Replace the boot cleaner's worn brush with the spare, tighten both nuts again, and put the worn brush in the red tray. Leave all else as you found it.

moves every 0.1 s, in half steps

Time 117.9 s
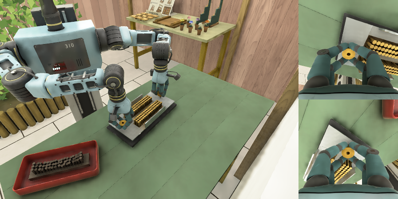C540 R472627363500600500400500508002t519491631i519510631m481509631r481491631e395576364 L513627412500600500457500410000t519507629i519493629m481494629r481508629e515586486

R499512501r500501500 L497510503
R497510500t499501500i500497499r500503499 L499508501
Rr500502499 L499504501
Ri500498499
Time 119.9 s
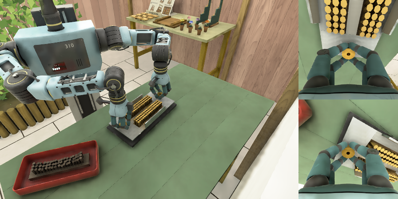C540 R472629363500600500534500594003t519491631i519510631m481509631r481491631e395579364 L513629411500600500422500562000t519507628i519493629m481494629r481507629e515586487

R497502500500646500500 L497498500500642500500
R497502500500646500500 L497498500501642501500
R497502500500646500500 L497498500501642501500
R497502500500646500500 L496498501501642501500e501496501
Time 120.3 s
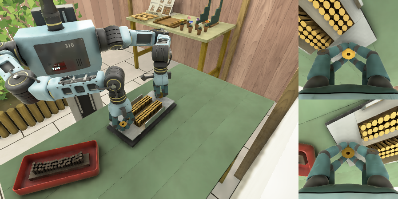C540 R472629363500600500593500537003t519490631i519510631m481509631r481491631e395580364 L513629411500600500492500600000t519507628i519493629m481494629r481508629e515587486

R497502500500644500500 L496498501500640500500
R497502500500644500500e503504503 L496498501500640500500
R497502500500644500500 L496498501500640500500
R497502500499646499500 L496498501501642501500e501496501
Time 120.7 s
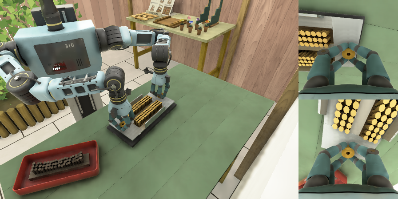C540 R472629363500600500590500457003t519490631i519510631m481509631r481491631e396581365 L512629411501600500567500574000t519507628i519493629m481494629r481508629e515587487

R497502500499646499500 L497498503501642501500
R497502500499646499500 L497498503501642501500
R497502500500646500500 L497498503500642500500e500494500
R497502503500646500500 L497498503500642500500
